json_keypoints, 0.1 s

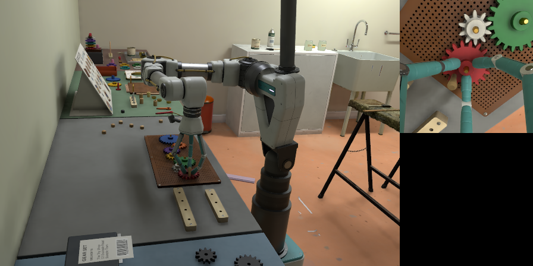R 397 43 32, 0 0 -100, -99 -12 0, 19, tips 0 -16 199, 14 8 199, -13 7 200. Base. Camera 795 1098 625, -35 -86 -37, -93 35 6
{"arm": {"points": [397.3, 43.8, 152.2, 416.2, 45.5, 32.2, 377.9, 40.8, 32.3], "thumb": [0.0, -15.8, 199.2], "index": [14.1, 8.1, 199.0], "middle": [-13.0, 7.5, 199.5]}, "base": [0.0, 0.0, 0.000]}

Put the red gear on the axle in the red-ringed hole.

{"arm": {"points": [397.8, 44.2, 157.4, 417.6, 46.0, 37.4, 377.5, 41.1, 37.5], "thumb": [0.0, -17.3, 199.3], "index": [14.3, 7.8, 199.4], "middle": [-14.6, 8.0, 199.6]}, "base": [0.0, -0.1, 0.000]}
